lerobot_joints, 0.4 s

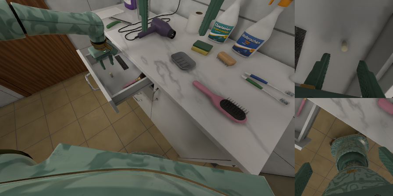R joints 141 13 -92 90 -92 120 -142, 412 -12 1166, 0 0 -100, 0 -100 0, 110. L joints 116 40 -121 83 121 -84 117, 593 300 873, 7 10 -99, -80 60 0, 46. Torso joints 246. Camera 173 9 1264, 51 7 -86, 14 -99 0
{"right_j1.pos": 141.4, "right_j2.pos": 13.5, "right_j3.pos": -91.6, "right_j4.pos": 90.3, "right_j5.pos": -92.1, "right_j6.pos": 119.9, "right_j7.pos": -142.1, "right_grip.pos": 100, "left_j1.pos": 116.0, "left_j2.pos": 40.1, "left_j3.pos": -120.9, "left_j4.pos": 83.3, "left_j5.pos": 120.6, "left_j6.pos": -83.8, "left_j7.pos": 117.3, "left_grip.pos": 41, "t1.pos": 245.8}

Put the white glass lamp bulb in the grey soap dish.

{"right_j1.pos": 141.4, "right_j2.pos": 13.5, "right_j3.pos": -91.6, "right_j4.pos": 90.3, "right_j5.pos": -92.1, "right_j6.pos": 119.9, "right_j7.pos": -142.1, "right_grip.pos": 100, "left_j1.pos": 109.4, "left_j2.pos": 39.0, "left_j3.pos": -120.5, "left_j4.pos": 79.3, "left_j5.pos": 115.8, "left_j6.pos": -78.4, "left_j7.pos": 114.5, "left_grip.pos": 41, "t1.pos": 245.7}
